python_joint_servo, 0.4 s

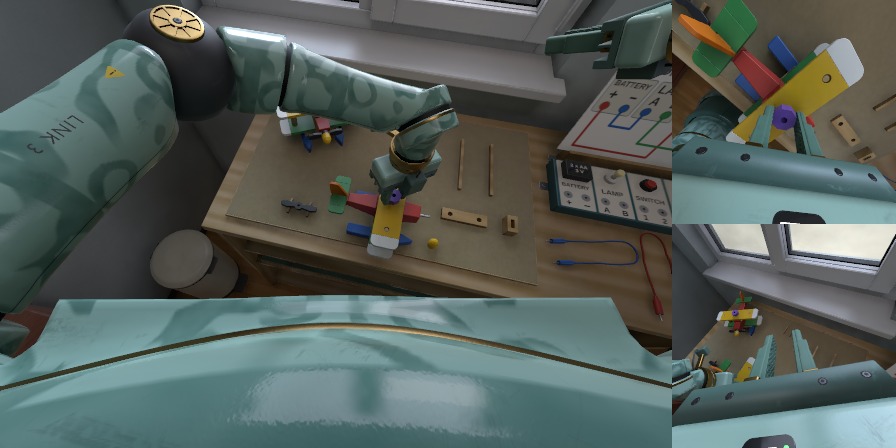R joints 103 87 -96 125 86 -45 -147, 491 -323 1180, 74 35 -57, 43 -90 -1, 24. L joints 89 -13 -113 72 -111 81 85, 389 -121 932, 0 0 -100, 37 -93 0, 29. Torso joints 406. Base. Camera 104 0 1419, 41 0 -91, 0 -100 0
right.servo_j([1.793, 1.514, -1.677, 2.183, 1.507, -0.782, -2.565])
right.gripper.move(0.024)
left.servo_j([1.553, -0.236, -1.969, 1.256, -1.941, 1.406, 1.482])
left.gripper.move(0.029)
torso.move(0.406)
base.move(0.000, 0.000, 0.000)

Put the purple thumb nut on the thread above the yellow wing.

right.servo_j([1.793, 1.515, -1.677, 2.183, 1.508, -0.782, -2.566])
left.servo_j([1.596, -0.255, -2.027, 1.259, -1.854, 1.340, 0.614])
left.gripper.move(0.025)
